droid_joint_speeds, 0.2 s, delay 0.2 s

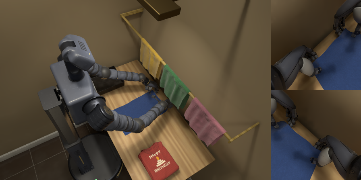R joints 36 6 -36 43 27 -34 8, 650 -90 825, 0 12 -99, 97 24 3, 36, tips 15 22 124, 21 72 125, 4 72 126, -12 73 122, -28 75 109. L joints 37 4 -36 40 31 -32 2, 651 81 824, 0 -12 -99, -96 28 -3, 36, tips 15 -21 125, 21 -72 126, 4 -72 126, -12 -73 122, -28 -75 109. Torso joints 881. Base. Camera -52 -693 2248, 33 49 -81, 86 -50 4

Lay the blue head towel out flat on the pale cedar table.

[0.05, 0.00, 0.01, 0.01, 0.02, -0.06, -0.01, 0.57, 0.000, 0.000, 0.000, 0.000, 0.000, 0.000, 0.000, 0.000, 0.000, 0.000, 0.000, 0.000, 0.000, 0.000, 0.000, 0.05, 0.00, 0.01, 0.02, 0.00, -0.07, 0.01, 0.58, 0.000, 0.000, 0.000, 0.000, 0.000, 0.000, 0.000, 0.000, 0.000, 0.000, -0.005, 0.000, 0.000, 0.000, 0.000, 0.000, 0.000, 0.000, 0.00]
